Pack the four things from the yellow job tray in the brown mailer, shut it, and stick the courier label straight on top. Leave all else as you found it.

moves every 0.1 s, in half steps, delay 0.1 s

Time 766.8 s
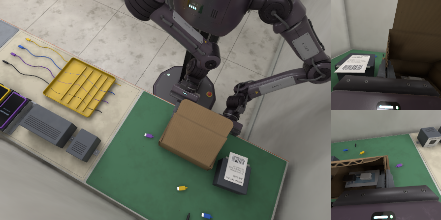C568 R518698321464561430412502547002e490605378 L563703292456504410410498544003e653657361

R500500503
R500500503501500502538
hold
hold
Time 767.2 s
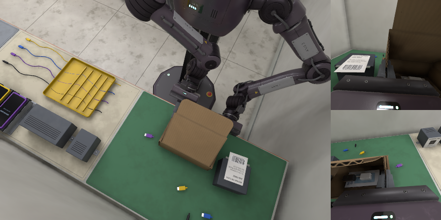C568 R518698321463561430412501547002e491605378 L563703292456503410410498544002e653658361

hold
hold
hold
hold
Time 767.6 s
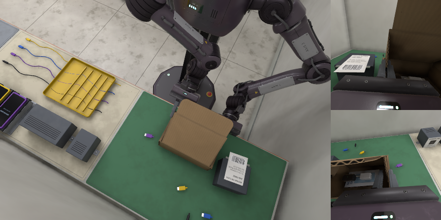C568 R518698321463561430412501547023e491605378 L563703292456503410410498544002e653657361

hold
hold
hold
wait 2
R506488515499500498520
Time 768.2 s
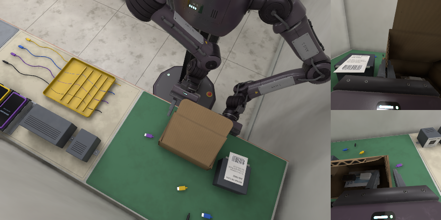C568 R518698321463561430412501547040e491605378 L563703292455503411410499545002e653657361

R510476527500498500500
R504464536503490500500e484464512
R489460540506480498500e456444524
R463464531513466498500e398434546
